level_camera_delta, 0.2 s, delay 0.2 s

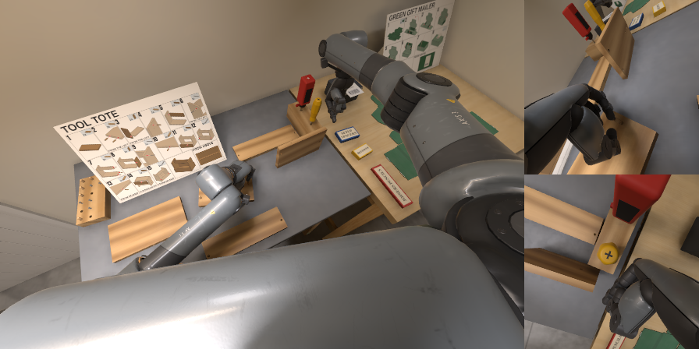R 265 540 509, 12 52 -84, -9 85 51, 0, tips 23 44 80, 24 47 124, 6 44 75, -13 40 67. L -65 649 305, -1 100 0, -43 -1 -90, 4, tips 17 -32 108, 25 -61 109, 6 -44 75, -13 -40 66. Base. Head -9 62. Camera 698, 0 89 46, 100 0 0

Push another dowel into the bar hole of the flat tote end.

R500500500t501500500i500500500m500500500r500500500 L499513499500500500499t500500500i500500500m500500500r500500500 B500500500
